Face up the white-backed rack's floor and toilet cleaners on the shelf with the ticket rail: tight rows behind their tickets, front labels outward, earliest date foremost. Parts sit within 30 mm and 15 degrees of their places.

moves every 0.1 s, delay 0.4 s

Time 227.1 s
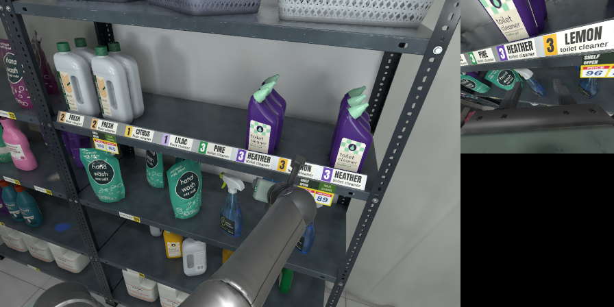C534 R532632399492550586596526494062e482596277

R502550483495501495500
R501549484495501495500
R501545484495500495500
R501534487495500496500
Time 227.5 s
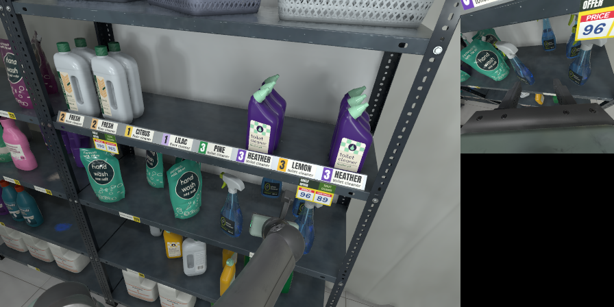C534 R532655392499556583598516490062e482601271

R500522492
R500510497498500499500
R500503498
R500500500
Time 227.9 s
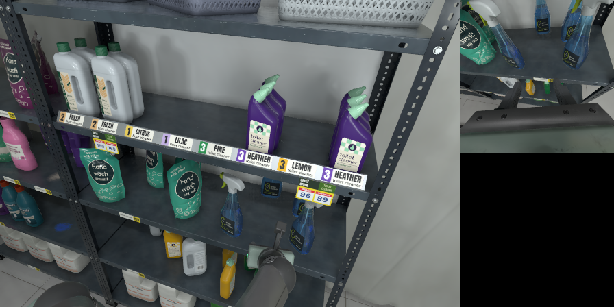C534 R533676384504561579599507489062e484607268

hold
hold
hold
B500504500
